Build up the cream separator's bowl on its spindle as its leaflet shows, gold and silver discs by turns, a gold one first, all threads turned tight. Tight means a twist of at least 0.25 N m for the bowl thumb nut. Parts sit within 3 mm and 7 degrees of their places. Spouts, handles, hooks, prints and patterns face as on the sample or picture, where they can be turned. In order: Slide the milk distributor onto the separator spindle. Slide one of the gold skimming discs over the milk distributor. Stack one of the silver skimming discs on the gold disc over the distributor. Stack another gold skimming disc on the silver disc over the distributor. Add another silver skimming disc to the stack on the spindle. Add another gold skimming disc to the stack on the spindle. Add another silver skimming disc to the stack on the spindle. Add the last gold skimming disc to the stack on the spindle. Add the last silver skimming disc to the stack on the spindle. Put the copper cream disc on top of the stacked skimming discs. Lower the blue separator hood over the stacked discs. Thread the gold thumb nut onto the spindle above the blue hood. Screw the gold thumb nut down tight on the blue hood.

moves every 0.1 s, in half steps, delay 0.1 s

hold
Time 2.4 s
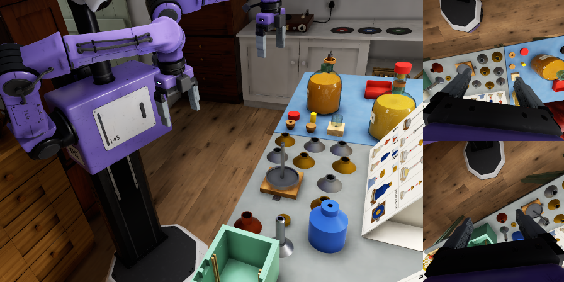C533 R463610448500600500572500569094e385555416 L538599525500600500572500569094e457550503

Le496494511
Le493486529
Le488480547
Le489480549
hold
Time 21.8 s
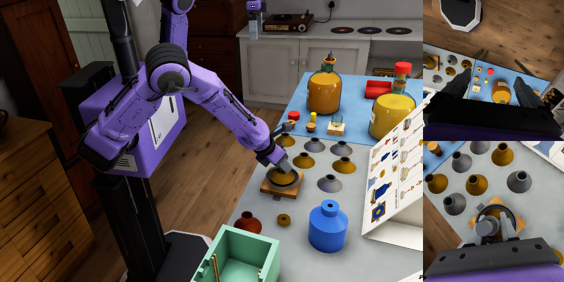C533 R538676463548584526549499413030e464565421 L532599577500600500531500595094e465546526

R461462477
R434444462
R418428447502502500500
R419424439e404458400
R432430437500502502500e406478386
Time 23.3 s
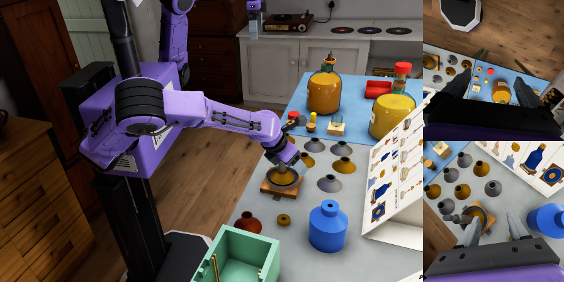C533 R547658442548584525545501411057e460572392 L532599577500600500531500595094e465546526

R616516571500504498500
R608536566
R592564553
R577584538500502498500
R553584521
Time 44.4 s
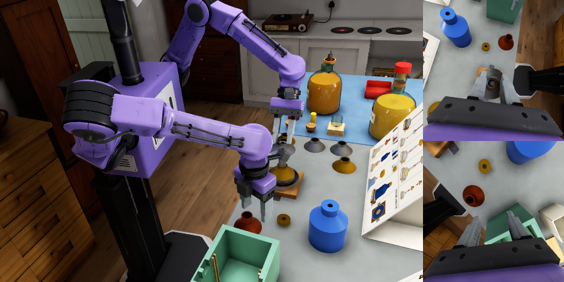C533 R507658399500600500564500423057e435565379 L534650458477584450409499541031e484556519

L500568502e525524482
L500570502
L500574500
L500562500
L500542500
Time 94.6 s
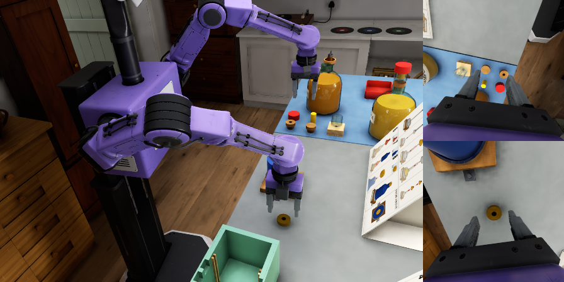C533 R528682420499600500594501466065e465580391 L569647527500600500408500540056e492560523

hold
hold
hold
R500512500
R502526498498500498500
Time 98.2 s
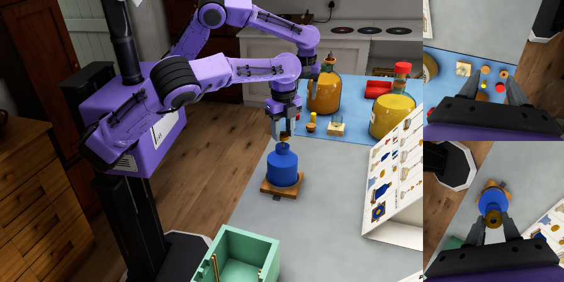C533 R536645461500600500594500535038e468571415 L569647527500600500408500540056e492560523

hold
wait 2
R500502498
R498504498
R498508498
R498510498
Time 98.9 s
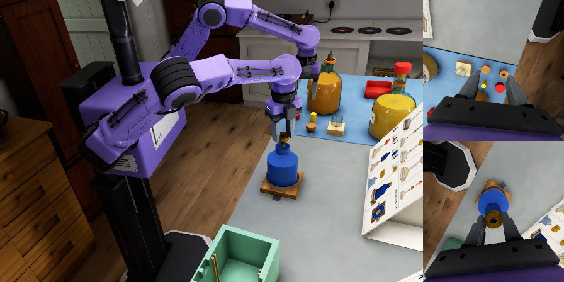C533 R536646461500600500594500535038e468571415 L569647527500600500408500540056e492560523

R500512498
R500514500
R500514500
R500514500
R500512500
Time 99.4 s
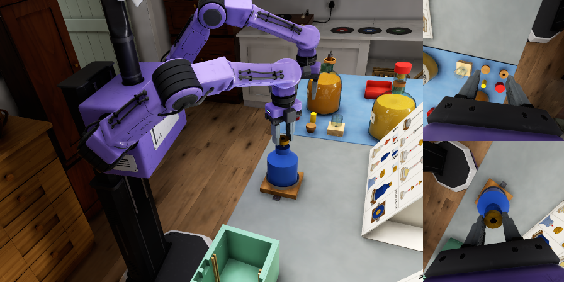C533 R536649461500600500594500535038e469573415 L569648527500600500408500540056e492560523

R500508502
R500500500
hold
hold
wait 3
R500500500500546500500
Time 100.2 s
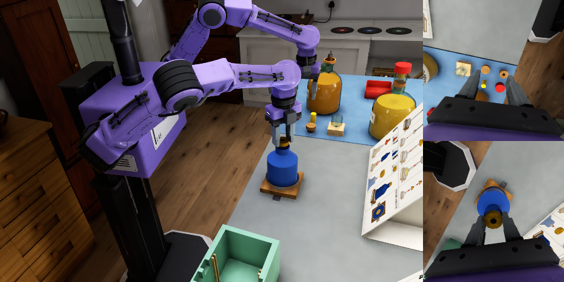C533 R536650461500600500594500535038e469573414 L569647527500600500408500540056e492560523

R500500500500594498500
R500500500500628498500e491486517
R500500500500638498500
R500500500500642498500
R500500500500644498500e490482525
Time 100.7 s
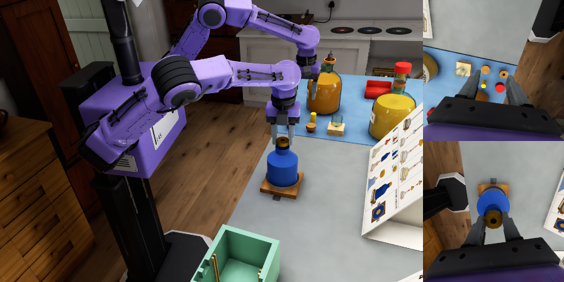C533 R535650461500600500593500464038e468571417 L569648527500600500408500540056e492560523

R500500500500644498500
R500500500500642498500
R500500500498642498500e488482532
R500500500498642500500
R502500500498642500500
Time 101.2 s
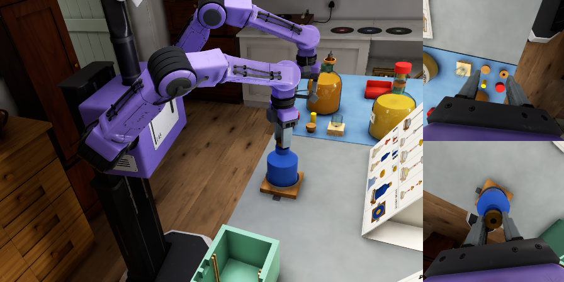C533 R535650461500600500505500400038e466567423 L569647527500600500408500540056e492560523

R500500500498642500500e496496511
R500500500498644500500
R500500498500644500500e500500498
R500500498500644500500e500500502
R500500498500642500500e502502498
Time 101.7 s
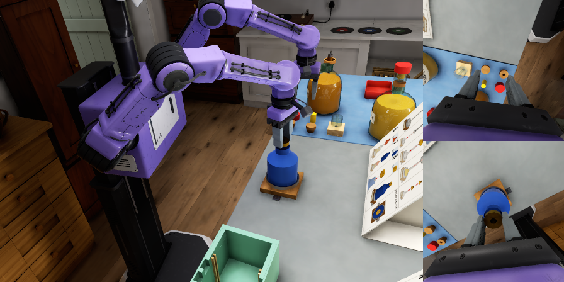C533 R535650461500600500422500437038e465566425 L569648527500600500408500540056e492560523

R500500498500642500500e502502500
R500500498500642500500e502500498
R500500498500644500500e502500498
R500500498500644500500
R500500498500644500500
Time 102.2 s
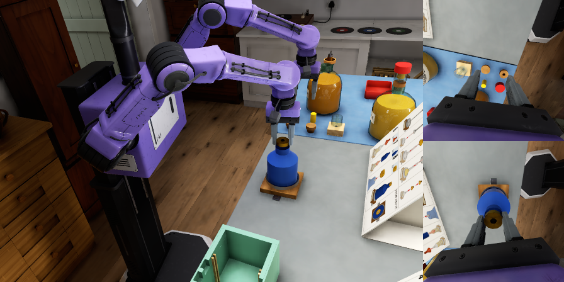C533 R536650461500600500407500536038e465566425 L569647528500600500408500540056e492559523

R500498498500636500500e496496513
R500498498500596500500
R500500500500544500513
R500500500500474500500
R498500500500418500500
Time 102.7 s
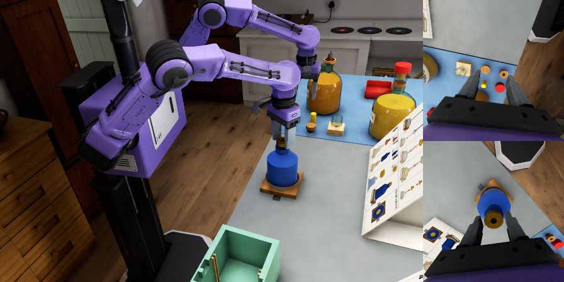C533 R536650461500600500452500588051e465566427 L569648527500600500408500540056e492560523

R498500500500382500500
R498500500500368500500
R500500500500364500500
R500500500500364500500
R500500500500364500500e510514479
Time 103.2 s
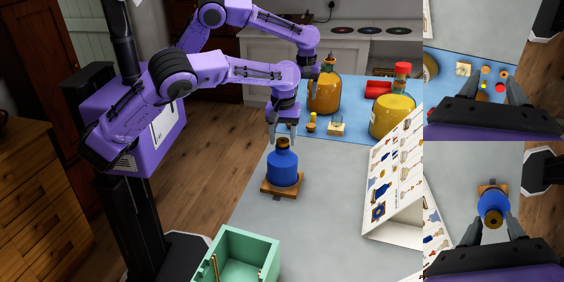C533 R535650461500600500402500521051e467568421 L569647527500600500408500540056e492560523

R500500500500364500500
R500500500498364500500
R500500500500364500500
R500498500500364500500
R500500500500364500500
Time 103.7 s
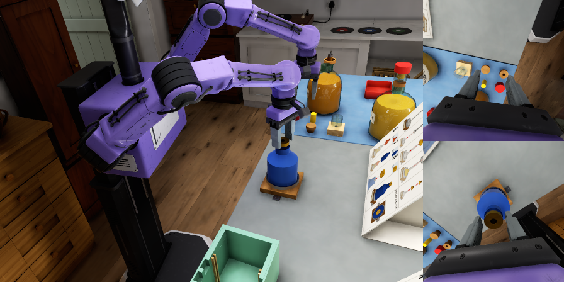C533 R536650461500600500429500429051e469571416 L569647527500600500408500540056e492560523

R500500500500364500500e506512487
R500500500500366500500
R500500502500366500500
R500500500500364500500
R500500500500364500500
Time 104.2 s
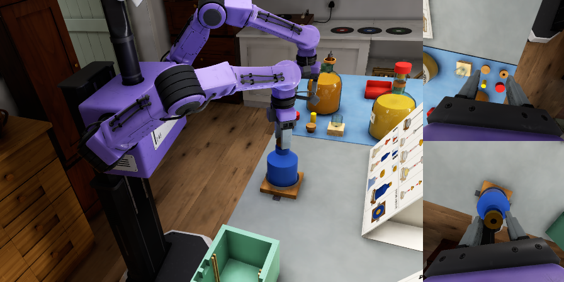C533 R536650461500600500520500402051e470575412 L569647528500600500408500540056e492560523

R500500498500364500500
R500500500500364500500e503506494
R498500500500364500500
R498498500500364500500
R498500500500364500500
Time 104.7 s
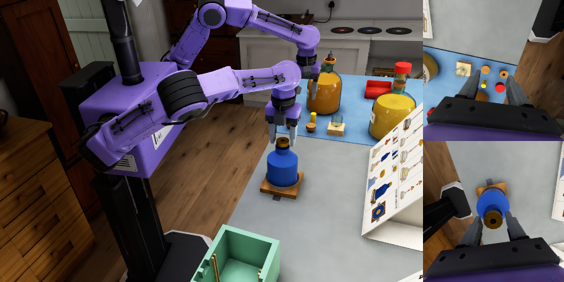C533 R536650461500600500593500464051e471577410 L569647527500600500408500540056e492559523

R500500500500364500500
R500500500500364500500
R500500500500364500500
R500500500498364500500
R500500500498364500500e502504500
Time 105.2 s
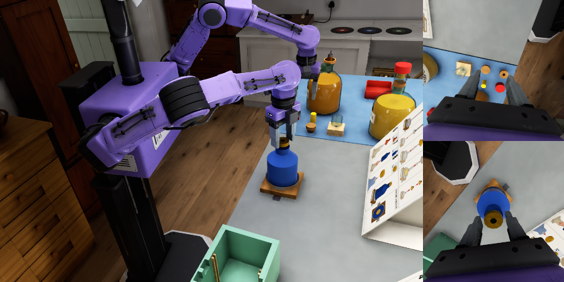C533 R535650461500600500574500567051e472580408 L569647527500600500408500540056e492560523

R500500500500372500500
R500498500500410500500
R498500500500452500500
hold
hold
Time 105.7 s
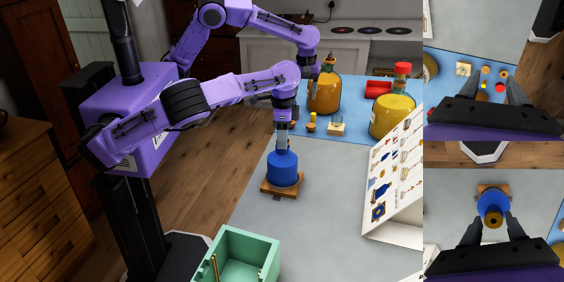C533 R535650461501600500524500597051e472580407 L569647527500600500408500540056e492560523

hold
hold
R500500500500546500480
R500500500500592500500
R500500502500628500500
R500500500500640500500e496488510
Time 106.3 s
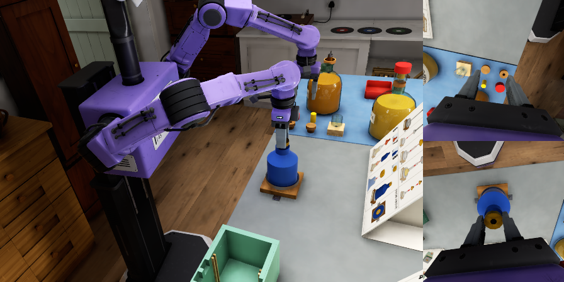C533 R535650461500600500543500590039e472580407 L569647528500600500408500540056e492560523

R498500500500642500500
R498500500500644500500
R498500500500644500500
R498500500500644500500
R498498500500642500500e494488509
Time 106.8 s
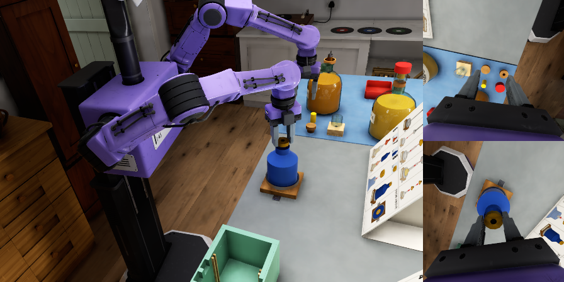C533 R535650461500600500600500509039e472578409 L569648528500600500408500540056e492559523

R498498500500642498500
R498498500500642498500
R498498500500644498500
R498498500500644500500e492486513
R498498500500642500500
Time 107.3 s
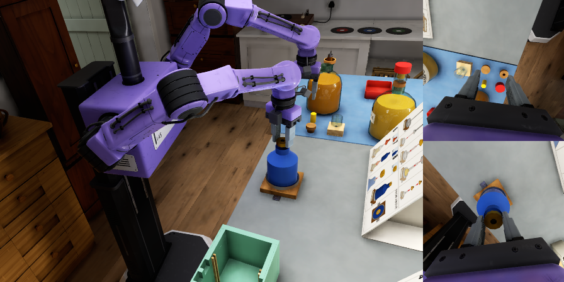C533 R536650461500600500558500418039e471576411 L569648527500600500408500540056e492559523

R498498500500642500500
R496498499500642500500
R496498499500644500500e491482517
R498498500500644500500
R498498500500644500500
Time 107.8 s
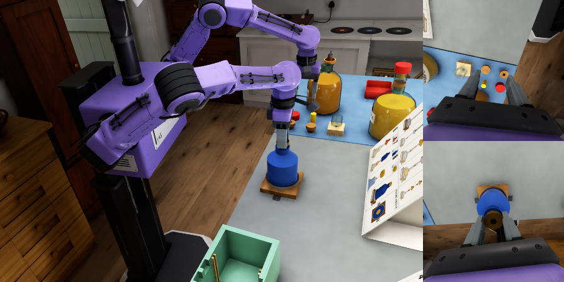C533 R536650461500600500458500409039e470573414 L569648527500600500408500540056e492560523

R498498502500642500500
R498498502500642500500
R498498502500642500500e487480526
R498498502500642500500
R498498502500644500500
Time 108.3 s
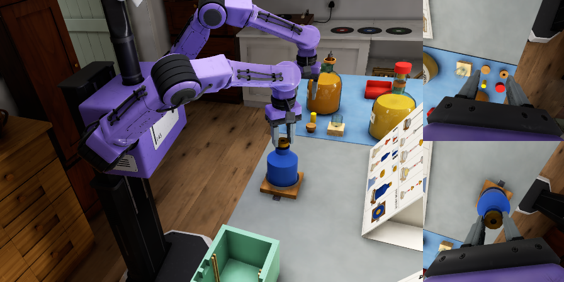C533 R535650461500600500400500491039e468570418 L569648527500600500408500540056e492560523

R498498502500644500500
R498498502500636500500
R498498500500596500500
R500498500500544500512
R500498500500474500500e500500500
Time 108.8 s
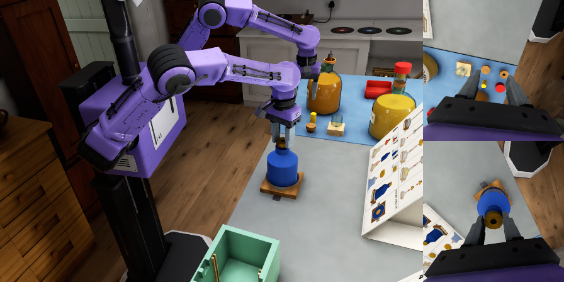C533 R535650461500600500440500580040e466567424 L569648527500600500408500540056e492560523

R500498500500418500500
R500500500500382500500
R500502500498368500500
R500500500500364500500
R498500500500364500500
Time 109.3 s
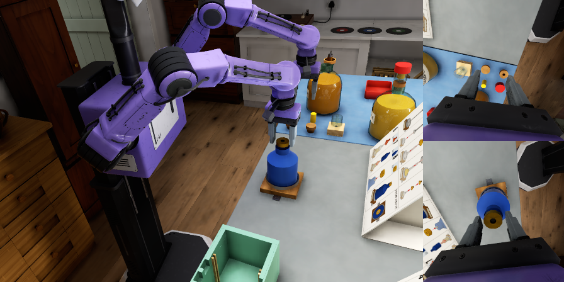C533 R535650461500600500407500537051e467568421 L569648527500600500408500540056e492559523

R500498500500364500500
R500500500500364500500e507512483
R500500500500364500500
R500500500500364500500
R500500500500364500500
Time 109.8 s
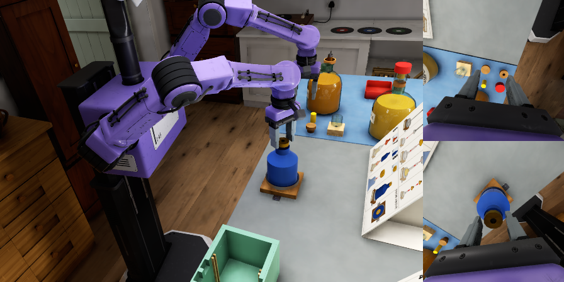C533 R535650461500600500419500442051e469572416 L569647527500600500408500540056e492559523

R500500500500364500500
R500500498500364500500
R500500500500364500500e504510489
R500500500500366500500
R498500500500366500500
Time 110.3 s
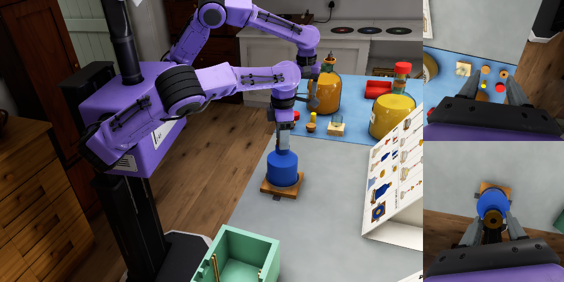C533 R535650461500600500505500400051e470575412 L569647527500600500408500540056e492559523

R498500500500364500500
R500500500500364500500
R500500500500364500500
R500500500500364500500e503508494
R500500500500364500500
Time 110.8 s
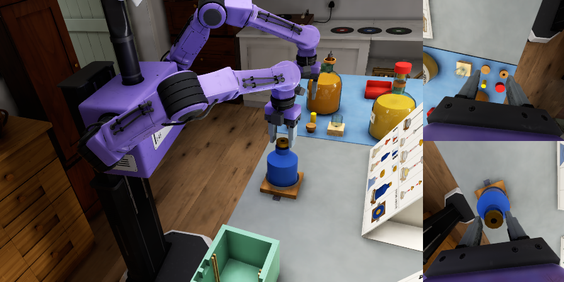C533 R535650461500600500587500450051e471577410 L569647527500600500408500540056e492559523

R500500500500364500500
R500500500500364500500
R500500500500364500500
R500500500500364500500
R498500500498364500500
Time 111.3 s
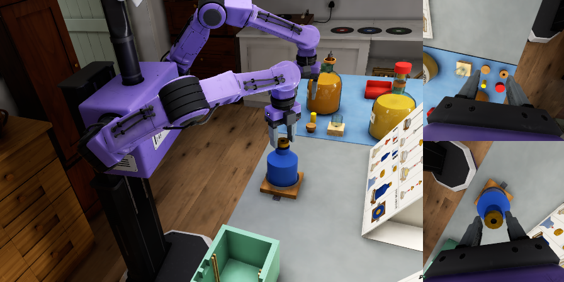C533 R535650461500600500589500546051e472579408 L569647527500600500408500540056e492560523

R500498500498364500500e502502500
R500498500498372500500
R500500500500410502500
R498500500500452502500
hold
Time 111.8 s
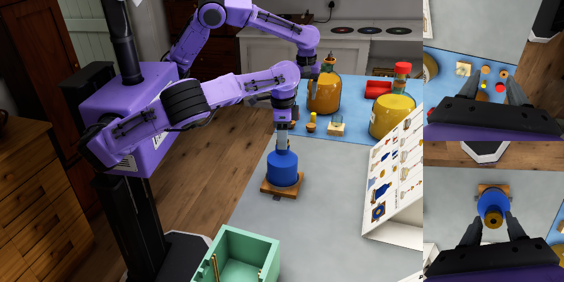C533 R535650461501600500517500599051e473580407 L569647527500600500408500540056e492560523

R500500500500496500500
hold
hold
R500500500500544500480
R500500500500588500500
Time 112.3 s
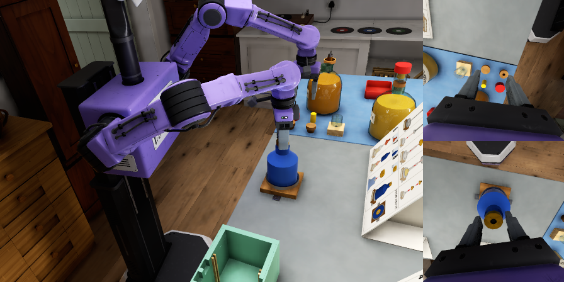C533 R535650461500600500510500599051e473581407 L569647527500600500408500540056e492560523

R500500500500622500500
R500500500500634500500e495490507
R500500500500636500500
R500500500500636500492
R498500500500636498500
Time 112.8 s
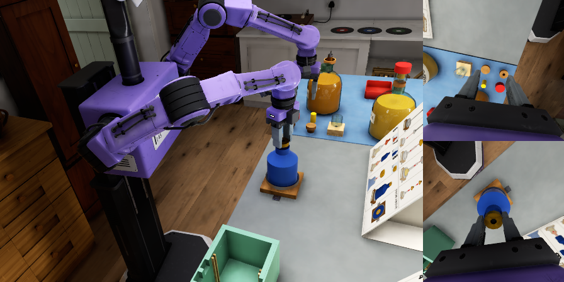C533 R535650461500600500583500555038e472579408 L569648528500600500408500540056e492560523

R498500498500636498500
R498500498500636500500
R498500498500636500500e494488509
R498500500500636500500
R498500500500636500500
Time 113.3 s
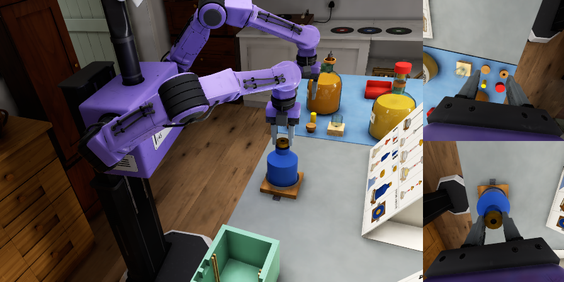C533 R536650461500600500592500460038e472578409 L569648528500600500408500540056e492560523

R498500500500636500500
R498500500500636500500
R496500499498636500500
R496500499498636500500e493482515
R496500499500636500500
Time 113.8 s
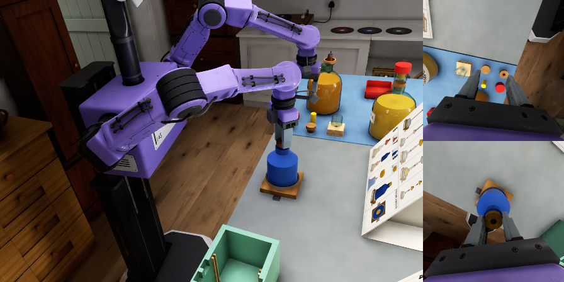C533 R536650461500600500516500401038e471576411 L569648527500600500408500540056e492560523

R496500499500636500500
R496500499500636500500
R496500499500636500500e490484521
R496500501500636500500
R498500502500636500500
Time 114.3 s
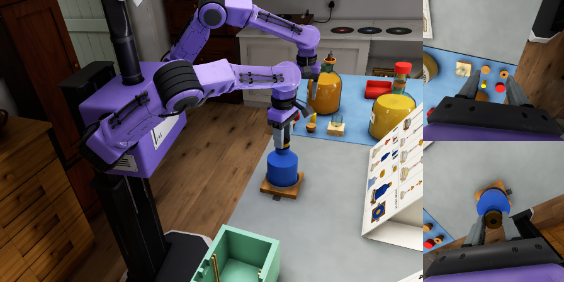C533 R536651461500600500426500433038e469573414 L569648527500600500408500540056e492560523

R498500502500636500500
R498500502500636500500
R498500502500636500500
R498500502500636500500e489482529
R498500502500636500500
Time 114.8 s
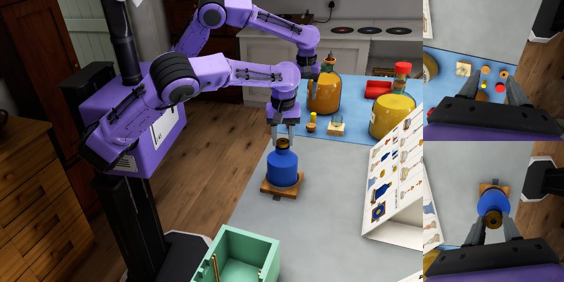C533 R535651461500600500403500526038e468570419 L569647527500600500408500540056e492560523

R498500502500628500500
R500500502500592500500
R500500500500542500513
R500500500500474500500
R500500500500418500500
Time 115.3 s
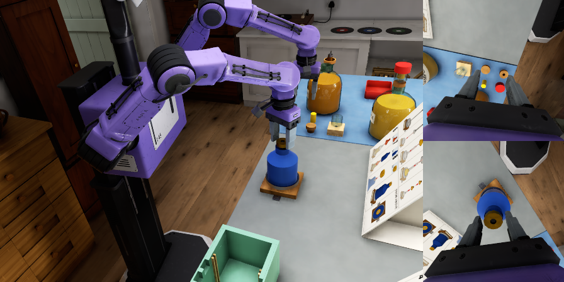C533 R535651461500600500441500580051e466567424 L569647527500600500408500540056e492560523

R500500500500382500500
R500498500500368500500e508512475
R500498500500364500500
R500500500500364500500
R500500500500364500500
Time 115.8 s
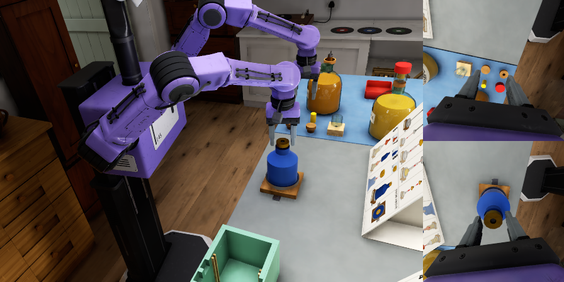C533 R535651461500600500400500497051e468570418 L569647527500600500408500540056e492560523

R500500500500364500500
R500500498500364500500e507512485
R498500500500364500500
R498500500500364500500
R500500500500364500500
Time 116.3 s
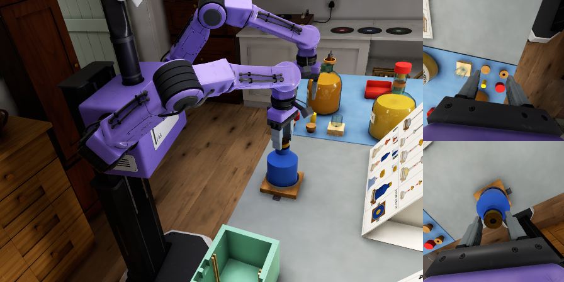C533 R535651461500600500440500420051e469573414 L569648527500600500408500540056e492560523

R500500500500364500500
R500500500500366500500
R500500500500366500500e504508490
R500500500500364500500
R500500500500364500500
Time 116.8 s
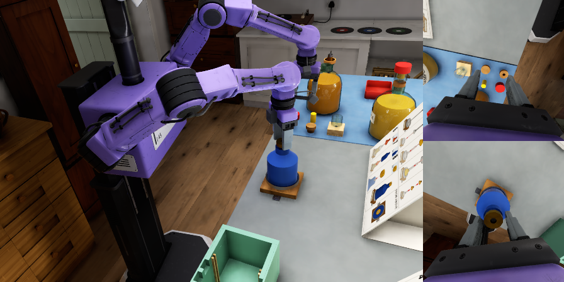C533 R535651461500600500543500410051e471576411 L569647527500600500408500540056e492559523

R500500500500364500500
R500500500500364500500
R500500500500364500500
R500500500500364500500
R500498500500364500500e501504496
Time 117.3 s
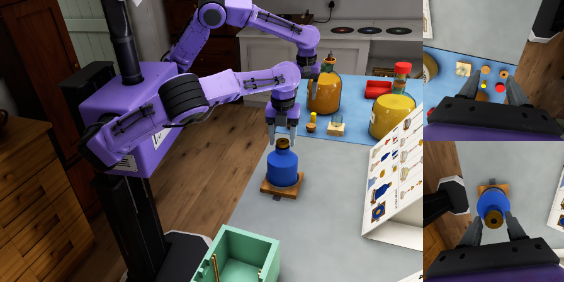C533 R535651461500600500597500478051e472578409 L569648527500600500408500540056e492559523

R498498500500364500500
R498500500500364500500
R500500500500364500500
R500500500500364500500
R500500500500364500500
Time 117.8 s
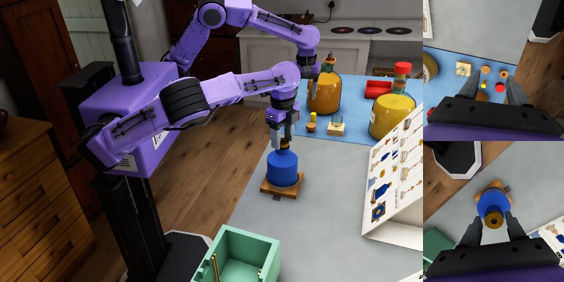C533 R535651461500600500564500577051e472580407 L569647527500600500408500540056e492560523

R500500500498372500500
R500500500498410500500
R500500500498452500500
hold
hold
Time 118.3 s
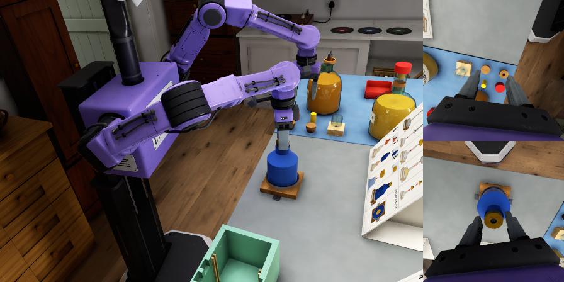C533 R535651461501600500510500599051e473581407 L569647527500600500408500540056e492560523

hold
hold
R498500500502544500480e497492506
R498500500502588500500
R500500500500622500500
R500500500500634500500
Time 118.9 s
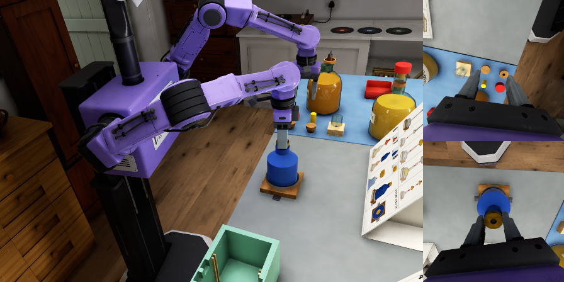C533 R535651461501600500529500596039e472580407 L569648527500600500408500540056e492560523

R500500500500636500500
R498500500502636500500
R498500500500636500500
R498500500500636500500
R498500500500636498500e495488507
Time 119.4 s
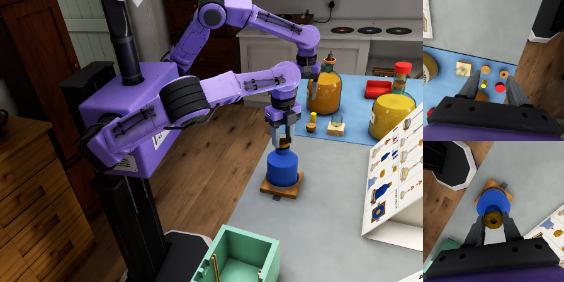C533 R535651461500600500598500519039e472579409 L569648528500600500408500540056e492560523

R498500500500636498500
R498500500500636498500
R498500500500636498500
R498500500500636500500
R498500500500636500500e494486511
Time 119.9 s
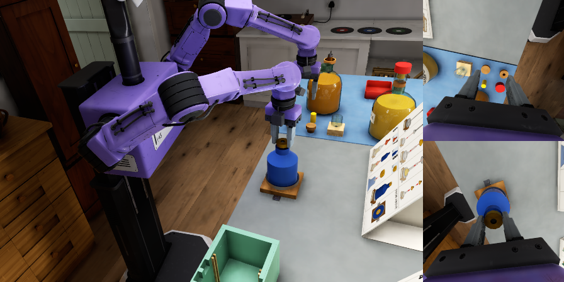C533 R536651461500600500576500435039e471577410 L569648527500600500408500540056e492560523

R498500500500636500500
R498500500500636500500
R496500499500636500500
R496500499500636500500
R496500499500636500500e493484517
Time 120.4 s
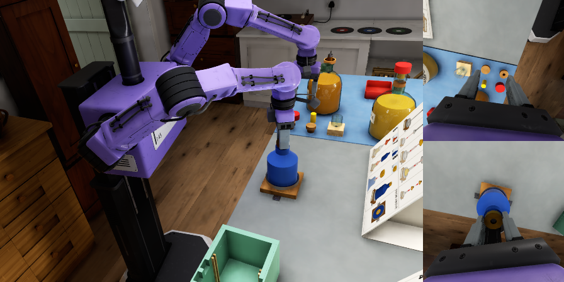C533 R536651461500600500477500403039e470574412 L569648527500600500408500540056e492560523

R498500500500636500500
R498500502500636500500
R498500502500636500500
R498500502500636500500
R498500502500636500500e490482525
